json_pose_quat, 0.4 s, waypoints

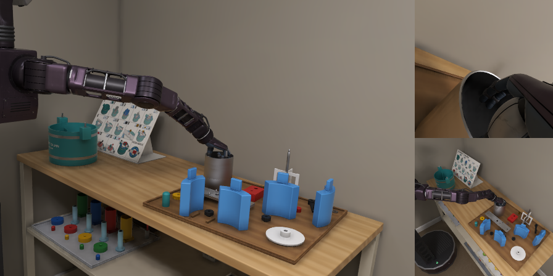R 599 -483 114, 8 -6 -99, 79 -61 10, 52, tips 13 7 105, 20 72 106, 5 71 105, -8 34 55, -18 33 50. Base. Camera -671 -1212 547, 83 51 -22, 54 -84 7
{"arm": {"position": [0.599, -0.483, 0.114], "rotation": [0.046, 0.897, 0.439, 0.024], "gripper": 0.052, "thumb": [0.013, 0.007, 0.105], "index": [0.020, 0.072, 0.106], "middle": [0.005, 0.071, 0.105], "ring": [-0.008, 0.034, 0.055], "little": [-0.018, 0.033, 0.050]}, "base": [0.000, 0.000, 0.000]}

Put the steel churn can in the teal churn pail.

{"arm": {"gripper": 0.081, "thumb": [0.013, -0.011, 0.104], "index": [0.020, 0.089, 0.105], "middle": [0.005, 0.089, 0.105], "little": [-0.017, 0.033, 0.051]}}
